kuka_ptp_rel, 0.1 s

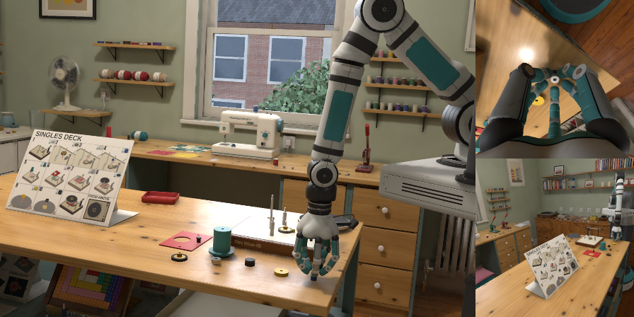R joints -50 39 132 0 9 -51, 290 275 32, 0 0 -100, -18 98 0, 24, tips 0 -20 146, 19 -6 147, 12 16 146, -12 17 146, -19 -7 147. Torso joints 781. Base. Camera -570 1277 538, 75 -63 -17, -64 -77 5

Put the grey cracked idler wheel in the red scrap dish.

PTP_REL {A1 0.76, A2 -3.43, A3 0.87, A4 -0.04, A5 2.56, A6 -0.72}
GRIP(15.4)
SET_thumb({thumb_x 0.0, thumb_y 4.4, thumb_z -1.0})
SET_index({index_x -5.4, index_y 2.1, index_z -1.9})
SET_middle({middle_x -3.2, middle_y -5.2, middle_z -2.0})
SET_ring({ring_x 4.2, ring_y -4.2, ring_z -2.0})
SET_little({little_x 5.3, little_y 2.1, little_z -1.9})
